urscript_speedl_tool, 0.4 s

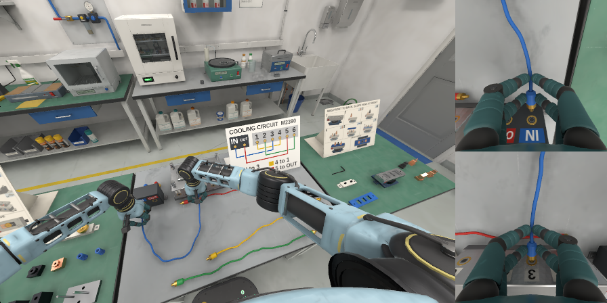R -136 659 343, 0 100 -1, -95 0 -30, 0, tips 19 -7 132, 19 9 132, -19 14 131, -19 -12 130. L -362 658 244, 0 100 0, -96 0 -28, 1, tips 19 8 132, 19 -10 131, -19 -13 131, -19 13 130. Base. Camera 715, 0 71 70, 100 0 0

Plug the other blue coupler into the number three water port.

speedl(in_tool([-0.031, 0.000, 0.000, 0.00, 0.00, 0.00]), a=5) # right
rq_move(255) # right
set_thumb([0.000, 0.000, 0.000]) # right
set_index([0.000, 0.000, 0.000]) # right
set_middle([0.000, 0.000, 0.000]) # right
set_ring([0.000, 0.000, 0.000]) # right
speedl(in_tool([0.000, 0.000, 0.000, 0.00, 0.00, 0.00]), a=5) # left
rq_move(255) # left
set_thumb([0.000, 0.000, 0.000]) # left
set_index([0.000, 0.000, 0.000]) # left
set_middle([0.000, 0.000, 0.000]) # left
set_ring([0.000, 0.000, 0.000]) # left
set_base([0.000, 0.000, 0.000])
